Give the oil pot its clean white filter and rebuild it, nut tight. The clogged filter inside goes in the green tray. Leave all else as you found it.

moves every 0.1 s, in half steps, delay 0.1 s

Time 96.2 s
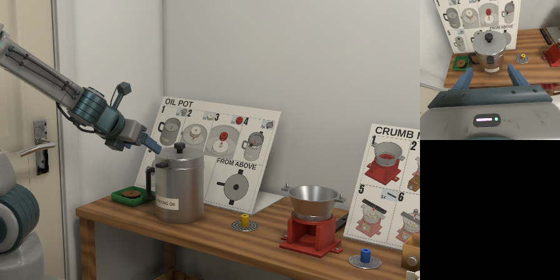C514 R460601636545556570584500446080e371523555

R500498500
hold
hold
hold
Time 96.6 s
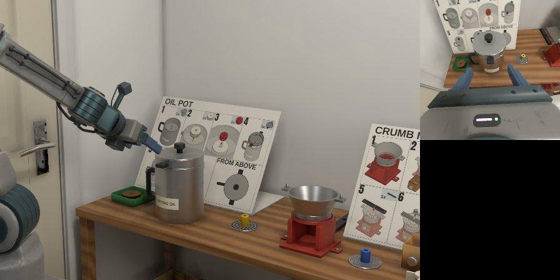C514 R460601636545556570584500446080e371523555

hold
hold
hold
hold
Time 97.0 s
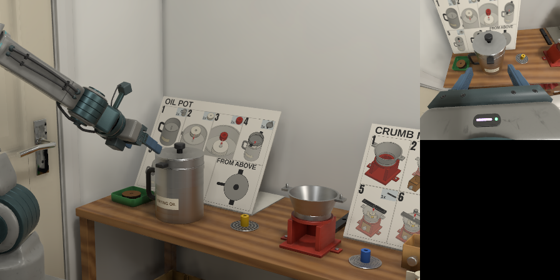C514 R460601636545556570584500446080e371523555

hold
hold
